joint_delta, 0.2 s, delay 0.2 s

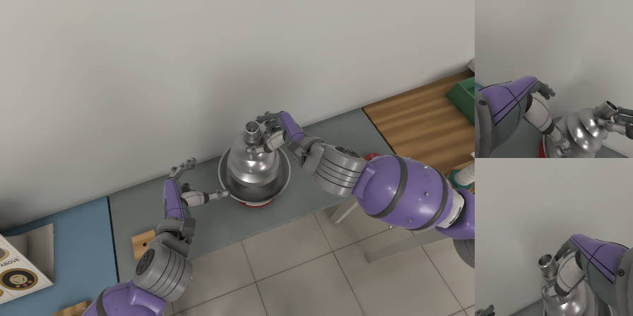R joints 131 19 -79 82 -129 55 -65, 703 88 303, 31 76 -57, 93 -38 1, 38, tips 15 10 124, 15 83 126, 6 43 71, -10 40 63. L joints 132 69 -82 116 55 -53 120, 623 209 288, 52 -67 -53, -78 -63 3, 93, tips 15 7 124, 24 -101 125, 7 -101 125, -10 -40 66. Torso joints 282. Base. Camera 377 139 825, 47 -1 -88, -16 -98 -8

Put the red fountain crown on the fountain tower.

R510543511538523511486501t500499500i500500500m500500502r500501503 L500500500500500500500501t500501500i500499500m500499500r500500500
